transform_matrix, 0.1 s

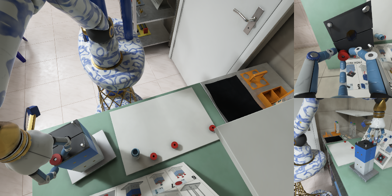R 530 -217 1081, 0 1 -100, 61 80 1, 36, tips 0 -26 147, 22 13 146, -23 13 147. Base. Camera 671 -16 1535, -46 19 -87, 33 94 3
matrix: -0.796 0.605 0.002 0.530 0.605 0.796 0.006 -0.217 0.002 0.006 -1.000 1.081; gripper: 0.036; thumb: 0.000 -0.026 0.147; index: 0.022 0.013 0.146; middle: -0.023 0.013 0.147
base: 0.000 0.000 0.000

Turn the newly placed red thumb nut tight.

matrix: -0.992 0.126 -0.001 0.530 0.126 0.992 0.006 -0.217 0.002 0.006 -1.000 1.082; middle: -0.023 0.013 0.146
